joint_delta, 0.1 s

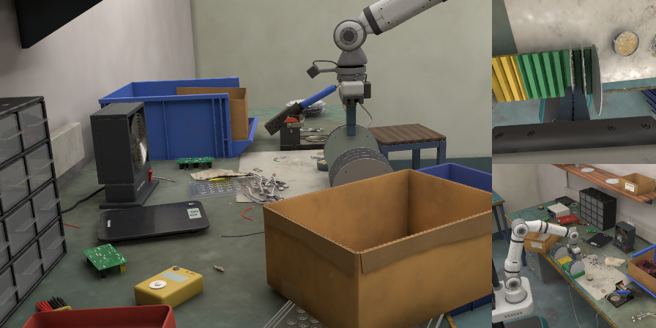R joints -5 12 105 -1 63 -11, 526 39 891, 0 -2 -100, 29 -96 2, 1. Torso joints 296. Camera 250 1390 1201, 36 -89 -27, -93 -36 -5

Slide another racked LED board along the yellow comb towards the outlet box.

R500501500500499500513
